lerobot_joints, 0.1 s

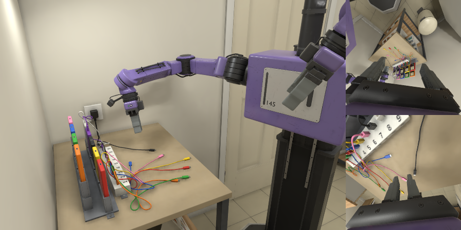R joints 112 96 65 99 -43 -105 -106, 405 -486 899, 0 29 -96, -62 -75 -22, 23. L joints 152 61 68 129 -21 -81 18, 348 98 1158, 17 -48 -86, 94 34 0, 94. Torso joints 712. Base. Camera 926 333 1343, -61 -70 -37, -74 67 -3
{"right_j1.pos": 111.8, "right_j2.pos": 96.3, "right_j3.pos": 65.5, "right_j4.pos": 99.3, "right_j5.pos": -43.1, "right_j6.pos": -104.8, "right_j7.pos": -105.9, "right_grip.pos": 24, "left_j1.pos": 152.5, "left_j2.pos": 61.0, "left_j3.pos": 67.6, "left_j4.pos": 129.0, "left_j5.pos": -21.4, "left_j6.pos": -80.7, "left_j7.pos": 18.1, "left_grip.pos": 100, "t1.pos": 711.9, "forward.pos": 0.0, "left.pos": 0.0, "turn_left.pos": 0.0}

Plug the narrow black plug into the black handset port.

{"right_j1.pos": 106.3, "right_j2.pos": 87.0, "right_j3.pos": 59.8, "right_j4.pos": 87.6, "right_j5.pos": -27.8, "right_j6.pos": -113.1, "right_j7.pos": -100.5, "right_grip.pos": 24, "left_j1.pos": 152.5, "left_j2.pos": 61.0, "left_j3.pos": 67.5, "left_j4.pos": 129.0, "left_j5.pos": -21.4, "left_j6.pos": -80.8, "left_j7.pos": 18.0, "left_grip.pos": 100, "t1.pos": 711.9, "forward.pos": 0.0, "left.pos": 0.0, "turn_left.pos": 0.0}
